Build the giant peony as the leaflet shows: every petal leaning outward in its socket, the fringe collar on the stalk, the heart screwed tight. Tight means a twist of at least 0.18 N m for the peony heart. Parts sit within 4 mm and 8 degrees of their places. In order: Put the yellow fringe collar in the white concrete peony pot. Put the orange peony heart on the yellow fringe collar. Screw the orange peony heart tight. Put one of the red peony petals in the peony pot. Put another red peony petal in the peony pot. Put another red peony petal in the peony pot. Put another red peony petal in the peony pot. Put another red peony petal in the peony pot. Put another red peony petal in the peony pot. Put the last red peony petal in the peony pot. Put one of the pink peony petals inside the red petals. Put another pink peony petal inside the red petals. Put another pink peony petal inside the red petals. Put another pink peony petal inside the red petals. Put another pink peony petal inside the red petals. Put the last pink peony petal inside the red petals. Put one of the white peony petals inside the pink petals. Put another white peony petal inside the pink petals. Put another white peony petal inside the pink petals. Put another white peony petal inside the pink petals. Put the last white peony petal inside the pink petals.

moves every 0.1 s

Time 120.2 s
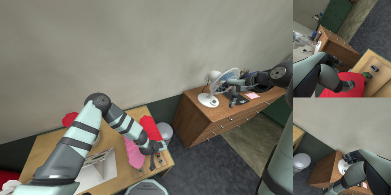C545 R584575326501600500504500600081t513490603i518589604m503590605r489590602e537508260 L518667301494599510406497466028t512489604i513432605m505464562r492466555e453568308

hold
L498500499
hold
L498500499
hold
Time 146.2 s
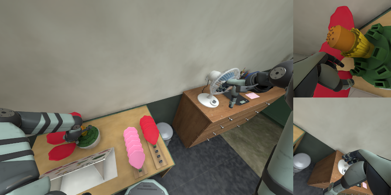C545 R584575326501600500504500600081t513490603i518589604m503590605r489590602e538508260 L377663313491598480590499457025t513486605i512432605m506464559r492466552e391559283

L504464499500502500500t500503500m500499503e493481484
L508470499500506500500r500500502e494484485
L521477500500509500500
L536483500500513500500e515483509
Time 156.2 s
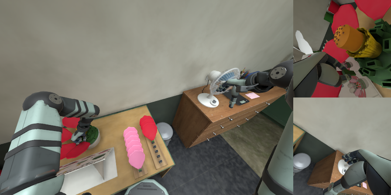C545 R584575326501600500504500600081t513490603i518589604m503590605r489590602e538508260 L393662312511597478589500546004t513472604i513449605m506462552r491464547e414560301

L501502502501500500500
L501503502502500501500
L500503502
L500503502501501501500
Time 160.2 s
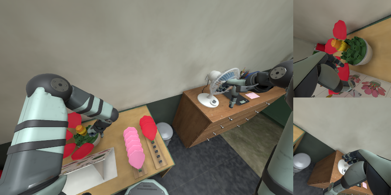C545 R584575326501600500504500600081t513490603i518589604m503590605r489590602e537508260 L423648316494598482596500471029t513489604i513432606m505464562r492466555e431544301

L544494502501535498500
L546494502501535498500
L546495502501535499500
L545497501501536499500e522497498
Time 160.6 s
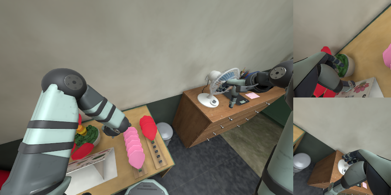C545 R584575326501600500504500600081t513490603i518589604m503590605r489590602e537508260 L442646318487598488567500425029t513489604i513432606m505464562r492466555e444539300

L543498501501536498500e515498498
L542499501501535498500e511499499
L542502502501535498500
L543506501500535498500
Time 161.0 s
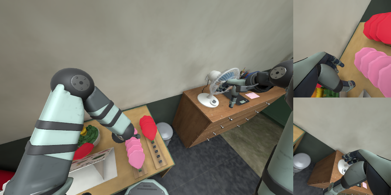C545 R584575326501600500504500600081t513490603i518589604m503590605r489590602e537508260 L461647320485599497517499402029t513489604i513432606m505464562r492466555e450539300

L544508502500535498500
L544511502500535498500
L539513501500535499500
L534513501500536499500
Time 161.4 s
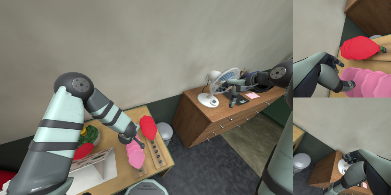C545 R584575326501600500504500600081t513490603i518589604m503590605r489590602e537508260 L480652321487599503463498407029t513489604i513432606m505464562r492466555e447543302

L533514502500536499500
L534516502499535499500
L536518502499534499500e490527509
L538520502499532499500e501527509
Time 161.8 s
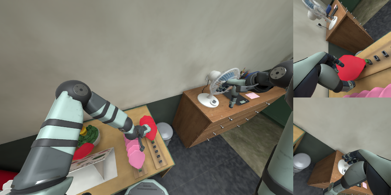C545 R584575326501600500504500600081t513490603i518589604m503590605r489590602e538508260 L497660323491599508421498438029t513489604i513432606m505464562r492466555e441552306

L534519502499527499500
L528517501499522499500
L520512500499515499500
L513508499500510499500
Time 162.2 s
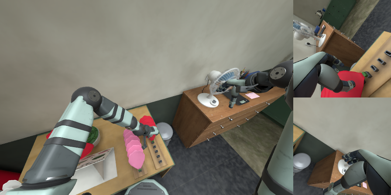C545 R584575326501600500504500600081t513490603i518589604m503590605r489590602e537508260 L508666323495599509407498464029t513489604i513432606m505464562r492466555e446560308

L506504499
L501501499500501500500
hold
hold
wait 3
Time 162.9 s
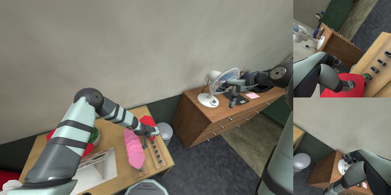C545 R584575326501600500504500600081t513490603i518589604m503590605r489590602e537508260 L509667324495599509406498467029t513489604i513432606m505464562r492466555e447562308

L498500499
hold
hold
hold
L499508498t500496500i500503500
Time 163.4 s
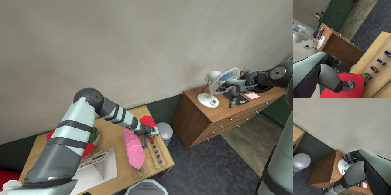C545 R584575326501600500504500600081t513490603i518589604m503590605r489590602e537508260 L509667324495599509406498467029t513489604i513432606m505464562r492466555e447562308

L499518498t500495500i500505500
L499527499t500495500i500505500
L499533499t500496500i500506500
L498532499t500496500i500506500
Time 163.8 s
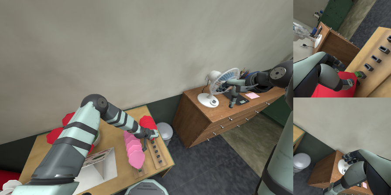C545 R584575326501600500504500600081t513490603i518589604m503590605r489590602e537508260 L508679323495599509406498467021t513484604i513438606m505464562r492466555e449572309

L499527499t500496500i500506500
L499521499500500500500t500496500i500506500
L500515498t500496500i500506500
L500508498t500496500i500506500
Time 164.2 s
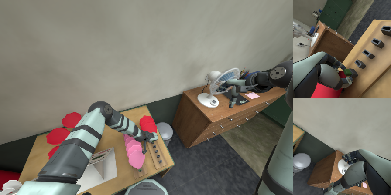C545 R584575326501600500504500600081t513490603i518589604m503590605r489590602e537508260 L508689323495599509406498467013t513480604i513445606m505464562r492466555e451581309

Lt500496500i501506500
Lt500496500i500501499
Lt500496500
Lt500496500i500500499
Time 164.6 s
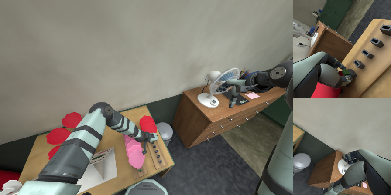C545 R584575326501600500504500600081t513490603i518589604m503590605r489590602e537508260 L508689323495599509406498467008t513475604i513447605m505464562r492466555e451581309

Lt500496500
Lt500496500i500499500
hold
Lt500496499i501505499
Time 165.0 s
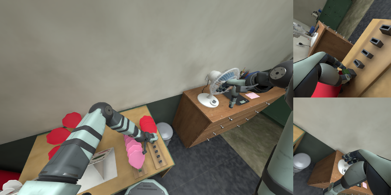C545 R584575326501600500504500600081t513490603i518589604m503590605r489590602e537508260 L508690323495599509406498467005t513472605i513445605m505464562r492466555e451581309

Lt500492497i501512497m500500498r500500498
Lt501488495i502515495m500500497
Lr500500497
Lt501487495i502514495m500500497
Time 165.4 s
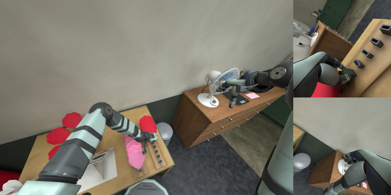C545 R584575326501600500504500600081t513490603i518589604m503590605r489590602e537508260 L508690323495599509406498467003t513471604i513448605m505464559r492466553e451581309

Li502513496r500500498
Lm500500497r500500498
Lt501487496r500500498
hold
L499498500m500500498r500500498
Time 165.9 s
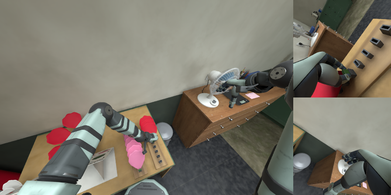C545 R584575326501600500504500600081t513490603i518589604m503590605r489590602e537508260 L508690323495599509406498467003t513471604i513448605m505463556r492466550e451581309

L499493500
L499487500e495490501
L499483500m500499498r500499498e494487501
L499481499e495485501
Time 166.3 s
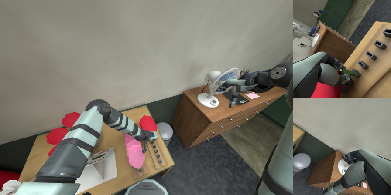C545 R584575326501600500503500600081t513490603i518589604m503590605r489590602e537508260 L508684324495599509406498467003t513471604i513448605m505463554r492465548e449578309

L500479499
L500477499
L499478499r500499499
L499483499
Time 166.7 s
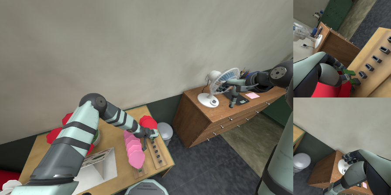C545 R584575326501600500504500600081t513490603i518589604m503590605r489590602e537508260 L508674324495599509406498467004t513471604i513448605m505462553r492464547e448569309

L500491500
hold
L499499499
hold
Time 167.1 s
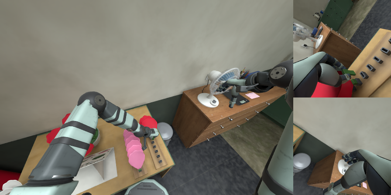C545 R584575326501600500504500600081t513490603i518589604m503590605r489590602e537508260 L508673324495599509406498467004t513471604i513448605m505462553r492464546e447567309

B500501499
B503507489
B507517472
B511528455
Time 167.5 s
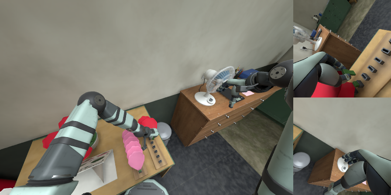C545 R584575327500600500504500600081t513490603i518589604m503590605r489590602e536508261 L507673324494599509406498467004t513471604i513448605m505462553r492464546e445567308

B513533447
B513532449
B511525460
B506514477
